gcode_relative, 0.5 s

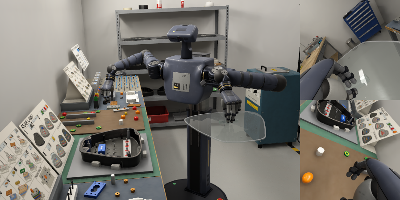R 248 -503 138, 1 2 -100, 94 33 1, 48, tips 15 15 124, 23 78 125, 6 79 125, -10 40 66, -22 39 60. L 429 446 234, 13 14 -98, -68 -71 -19, 7, tips 16 -36 124, 24 -58 125, 6 -58 126, -10 -43 56, -22 -42 51. Base. Camera 1667 956 734, -76 -59 -29, -60 80 -4

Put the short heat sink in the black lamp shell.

T1 G91 G1 X-95.1 Y-22.0 Z-6.3 A-0.5 B0.2 C19.6 S48.7
T2 G91 G1 X0.0 Y0.0 Z0.0 A0.0 B0.0 C0.0 S0.0
